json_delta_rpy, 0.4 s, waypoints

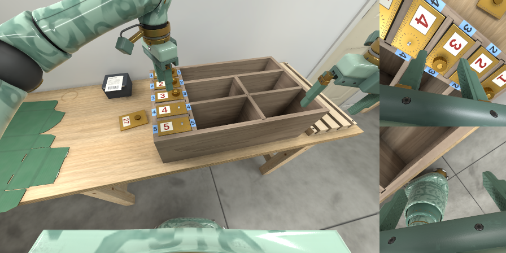R 427 -373 237, 0 1 -100, -21 -98 -1, 110. L 529 78 236, -1 0 -100, 82 57 -1, 45. Base. Head 0 54. Camera 172 0 499, 58 0 -81, 0 -100 0

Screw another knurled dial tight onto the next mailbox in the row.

{"right": {"position": {"x": 0.3, "y": 0.0, "z": 0.7}}, "left": {"position": {"x": -14.9, "y": 19.1, "z": -20.7}, "rotation": {"roll": 0.3, "pitch": 0.3, "yaw": 38.1}}, "base": {"forward": -0.1, "left": -0.3, "turn_left": 0.0}, "head": {"pan": -0.5, "tilt": 0.0}}
